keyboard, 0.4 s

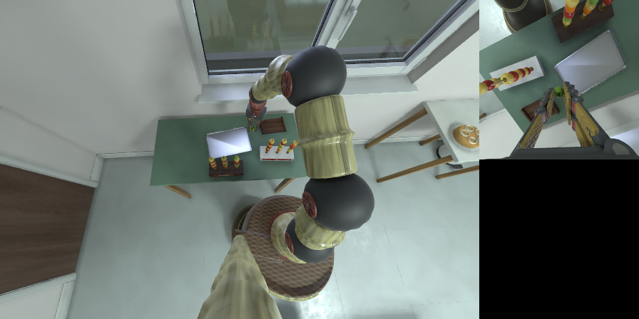R 79 844 517, -1 100 1, -95 -2 31, 21. Base. Camera 1083, 0 93 36, 100 0 0

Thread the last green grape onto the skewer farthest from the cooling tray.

> d89 r30 s14 q8 x2
